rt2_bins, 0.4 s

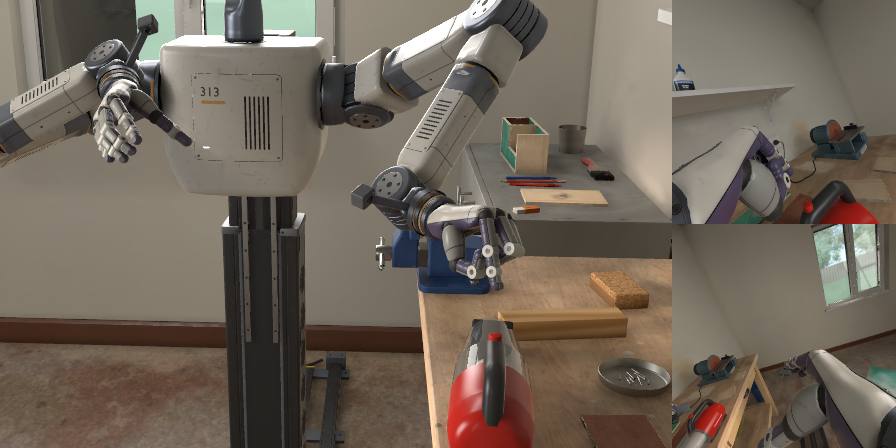R 469 -42 342, 40 75 -52, 92 -36 18, 96, tips 15 -12 123, 21 106 124, 4 106 125, -13 107 122, -28 104 102. L 640 419 216, 68 34 -65, -35 -62 -70, 0, tips 21 -44 80, 17 -47 124, 6 -44 74, -10 -40 66, -22 -39 60. Camera 1674 319 622, -95 -9 -31, -9 100 0

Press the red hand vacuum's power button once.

0 128 128 128 128 128 128 0 128 128 128 128 128 128 128 128 128 128 128 128 128 128 128 130 128 126 130 129 127 255 128 128 128 128 128 128 128 128 128 128 128 128 128 128 128
